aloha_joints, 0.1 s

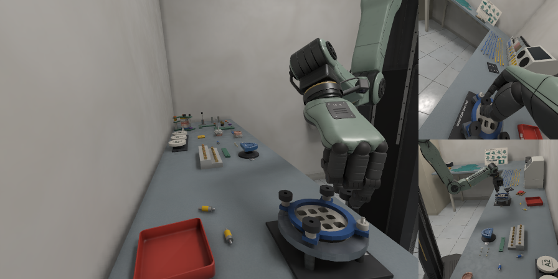R joints -10 12 98 27 -83 -45, 581 192 123, 0 0 -100, 54 84 1, 11, tips 19 35 149, 21 76 151, 8 54 79, -14 50 70. Torso joints 748. Camera 929 355 317, -44 -86 -25, -88 48 -8
[-0.167, 0.210, 1.704, 0.469, -1.454, -0.782, 0.10, 0.019, 0.035, 0.149, 0.021, 0.076, 0.151, 0.008, 0.054, 0.079, -0.014, 0.050, 0.070, 0.748]

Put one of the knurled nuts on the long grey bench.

[-0.083, 0.133, 1.814, 0.440, -1.472, -0.719, 0.00, 0.020, 0.043, 0.147, 0.022, 0.067, 0.148, 0.008, 0.053, 0.080, -0.014, 0.050, 0.070, 0.748]
